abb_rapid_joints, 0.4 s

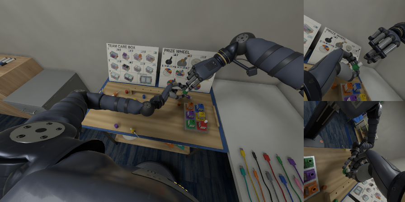R joints 95 23 -92 72 141 -82 -106, 521 -11 282, 8 32 -94, -83 55 12, 21, tips 15 29 124, 24 65 125, 6 65 125, -10 40 67, -21 39 60. L joints 48 45 -82 121 -41 -46 165, 523 13 225, 42 -88 -21, -89 -36 -29, 19, tips 16 -31 123, 24 -65 125, 7 -65 125, -10 -42 56, -22 -42 51. Torso joints 720. Base. Head 23 53. Camera 119 29 624, 56 24 -79, 39 -92 0
T_ROB_R: MoveAbsJ [95.3,23.4,-92.2,71.8,141.0,-82.4,-105.7], vmax, fine, tool0;
T_ROB_R: g_MoveTo 20.8;
T_ROB_R: Set_thumb [14.8,29.0,124.3];
T_ROB_R: Set_index [24.1,64.6,125.4];
T_ROB_R: Set_middle [6.3,65.0,125.1];
T_ROB_R: Set_ring [-9.7,40.1,66.6];
T_ROB_R: Set_little [-21.3,39.1,60.0];
T_ROB_L: MoveAbsJ [47.8,45.2,-82.0,120.8,-41.3,-45.7,165.2], vmax, fine, tool0;
T_ROB_L: g_MoveTo 19.4;
T_ROB_L: Set_thumb [15.9,-30.6,123.5];
T_ROB_L: Set_index [24.0,-65.0,124.8];
T_ROB_L: Set_middle [6.8,-65.1,125.0];
T_ROB_L: Set_ring [-9.7,-42.0,56.0];
T_ROB_L: Set_little [-21.8,-41.8,50.6];
Set_torso [720.3];
Set_base [0.0,0.0,0.0];
Set_head [22.9,52.6];

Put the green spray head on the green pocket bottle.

T_ROB_R: MoveAbsJ [93.4,22.3,-92.5,71.0,139.4,-81.3,-106.5], vmax, fine, tool0;
T_ROB_R: g_MoveTo 20.6;
T_ROB_R: Set_thumb [14.7,28.8,124.3];
T_ROB_R: Set_index [24.1,64.5,125.4];
T_ROB_R: Set_middle [6.2,64.3,125.4];
T_ROB_R: Set_ring [-9.8,40.2,66.6];
T_ROB_R: Set_little [-21.0,39.0,59.6];
T_ROB_L: MoveAbsJ [47.8,45.2,-82.0,120.8,-41.3,-45.7,165.3], vmax, fine, tool0;
T_ROB_L: g_MoveTo 4.5;
T_ROB_L: Set_thumb [16.3,-41.8,120.1];
T_ROB_L: Set_index [23.2,-59.4,123.3];
T_ROB_L: Set_middle [6.4,-58.4,122.5];
T_ROB_L: Set_ring [-9.9,-41.3,56.4];
T_ROB_L: Set_little [-21.5,-41.9,50.5];
